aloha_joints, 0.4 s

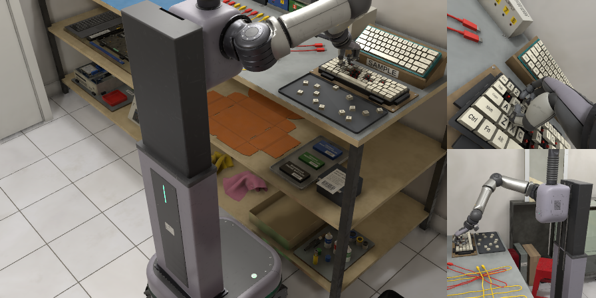R joints 110 24 40 95 -121 -41 96, 576 -80 34, 0 0 -100, 100 -6 0, 7, tips 14 26 90, 15 53 92, 5 37 62, -8 34 55. Torso joints 800. Base. Camera -784 -1043 976, 50 60 -62, 75 -66 -4
[1.927, 0.415, 0.695, 1.653, -2.120, -0.708, 1.683, 0.09, 0.014, 0.026, 0.090, 0.015, 0.053, 0.092, 0.005, 0.037, 0.062, -0.008, 0.034, 0.055, 0.800, 0.000, 0.000, 0.000]

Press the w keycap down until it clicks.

[1.933, 0.417, 0.695, 1.655, -2.114, -0.709, 1.677, 0.00, 0.014, 0.031, 0.090, 0.015, 0.047, 0.092, 0.005, 0.037, 0.062, -0.008, 0.034, 0.055, 0.800, 0.000, 0.000, 0.000]
